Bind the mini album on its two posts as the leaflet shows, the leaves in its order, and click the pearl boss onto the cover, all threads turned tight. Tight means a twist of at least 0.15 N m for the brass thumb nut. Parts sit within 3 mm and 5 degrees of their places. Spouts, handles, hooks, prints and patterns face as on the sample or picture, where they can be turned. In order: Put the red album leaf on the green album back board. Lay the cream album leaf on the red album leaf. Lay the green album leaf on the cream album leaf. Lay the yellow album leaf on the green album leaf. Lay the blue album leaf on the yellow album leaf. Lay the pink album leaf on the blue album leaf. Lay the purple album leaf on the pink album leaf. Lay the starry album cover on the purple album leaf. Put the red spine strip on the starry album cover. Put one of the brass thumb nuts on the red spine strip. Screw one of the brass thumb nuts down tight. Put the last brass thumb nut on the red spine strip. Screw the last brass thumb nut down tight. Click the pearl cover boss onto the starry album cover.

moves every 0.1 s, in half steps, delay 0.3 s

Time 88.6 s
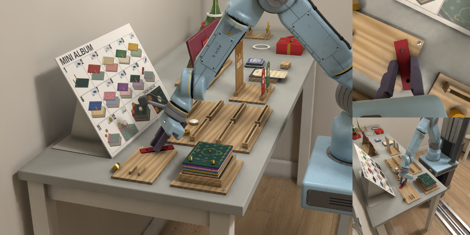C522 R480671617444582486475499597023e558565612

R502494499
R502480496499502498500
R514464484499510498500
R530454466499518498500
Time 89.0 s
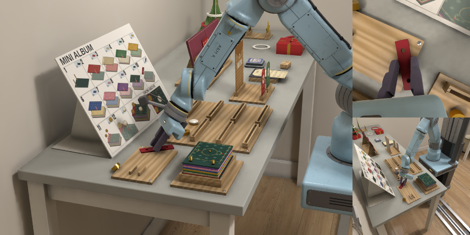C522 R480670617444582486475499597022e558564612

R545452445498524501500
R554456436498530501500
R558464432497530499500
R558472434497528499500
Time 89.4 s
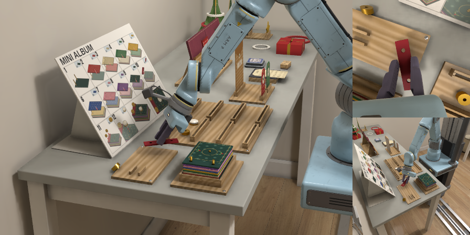C522 R486661610443582492486500599022e568557610

R558478432499528498500
R562480427500528500500
R562486429498530501500
R556492433498530501500e542496466
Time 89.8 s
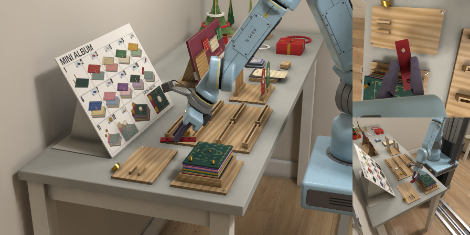C522 R499654595443582503509502600022e582552599

R546498446497526499500e527500475
R530502466497518499500e516502480
R518504479500510500500e507502486
R506502491500504500500
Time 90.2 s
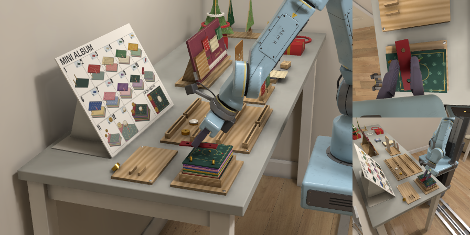C522 R511652581444582514530504595022e592551591

hold
hold
hold
R494502487
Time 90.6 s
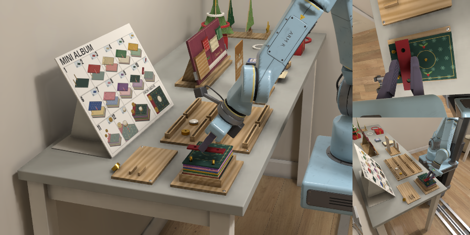C522 R513652578445582517534504594022e593551590

R488502474
R486504471500502500500
R488504474
R493508485498500501500
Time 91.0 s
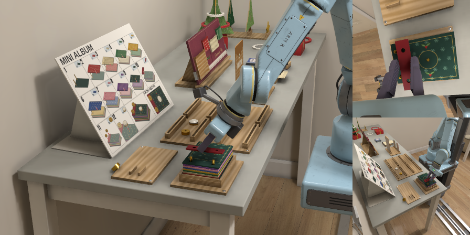C522 R511653574445582517534504594022e592552588

R500510496
R502514499
R500516500
R499516503
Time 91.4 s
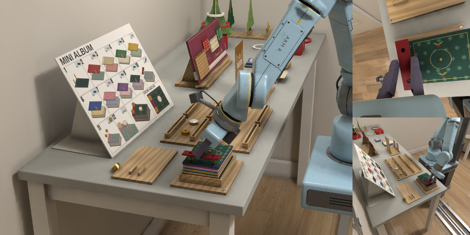C522 R510654572444581516535505594022e591554586

R499516503
R500510500
hold
hold
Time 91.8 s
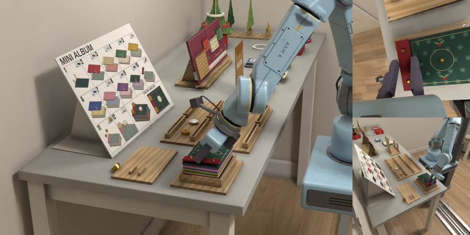C522 R510658572444581516535505594022e590556583

R500498500
R500496500
R500500500
R500504500
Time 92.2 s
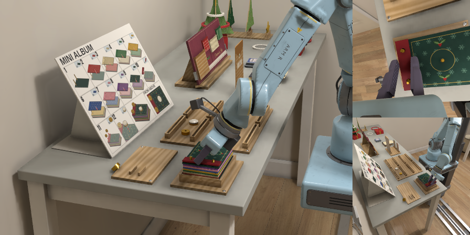C522 R510658572444581516535505594022e590556582

R500504500
hold
hold
R500498500
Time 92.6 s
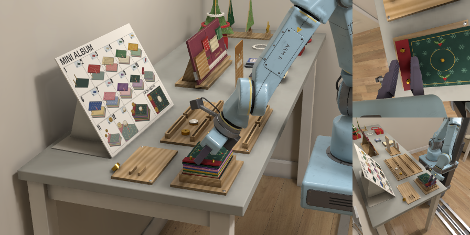C522 R510658572444581516535505594022e590556582

R499496498
R499500498
R500504500
R500504500
hold
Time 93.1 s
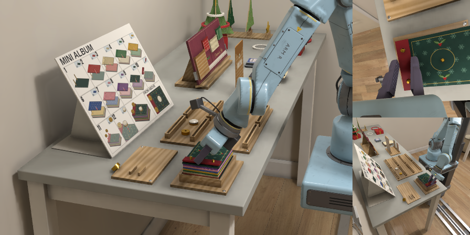C522 R510657572444581516535505594022e590556583

hold
R500498500
R503496501
R501498502
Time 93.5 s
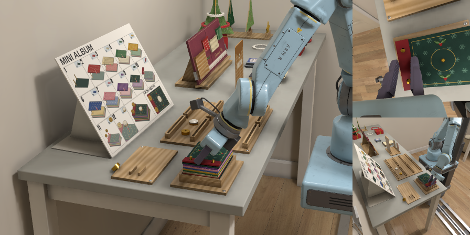C522 R510658572444581516535505594022e590556582

R500504500
hold
R500502500
hold
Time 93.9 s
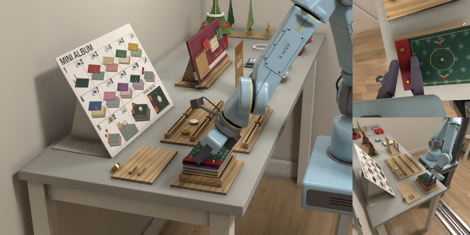C522 R510658572444581516535505594022e590556583

hold
R498498501
R498496501
R498498501
R500504500
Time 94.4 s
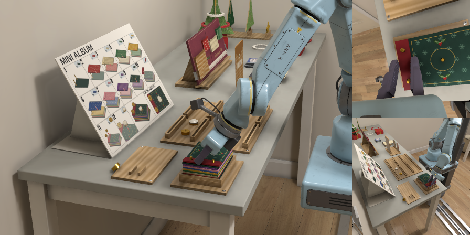C522 R510658572444581516535505594022e590556583

hold
hold
R499502498500500500513
hold
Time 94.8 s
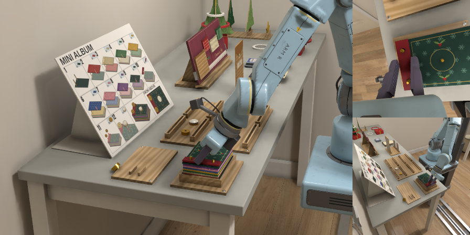C522 R510658572444581516535505594022e590556582

hold
hold
R500500500
R499492503
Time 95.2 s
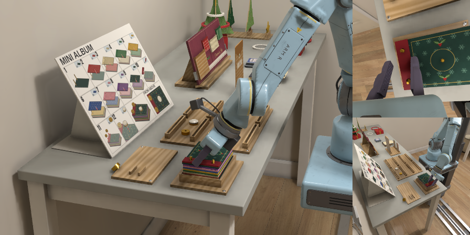C522 R510658572444581517535505594036e590556582

R500480504
R500468507
R499460510
R499466510
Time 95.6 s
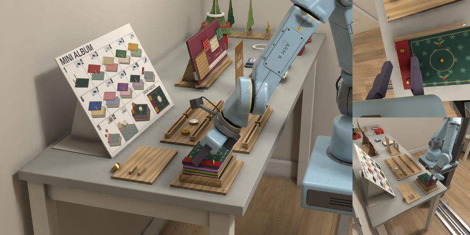C522 R510655573444581517535505594036e590555584

R500478507
R499490503
hold
R500500500
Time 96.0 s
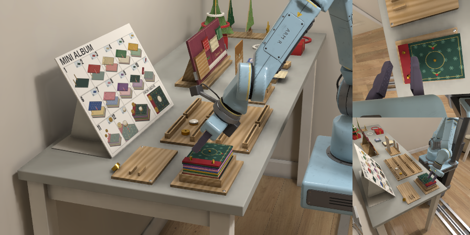C522 R510649575444581516535505594036e592551591

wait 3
R497500499503496501500
R493502500503492501500
R490502499504490500500
R487502499506486501500
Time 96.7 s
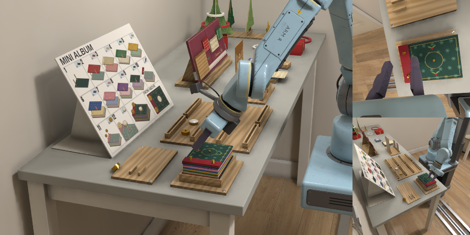C522 R510649575444581516534505594036e592551591

R486502497507480503500
R484504498508476502500
R482506498510474501500
R481506496513472501500
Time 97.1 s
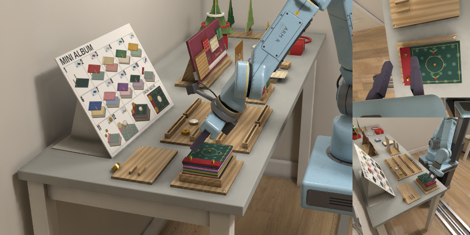C522 R508649574442580514525501597036e591552591

R481506496513466501500
R481508496514462500500
R479510497516460502500
R479510497517458501500
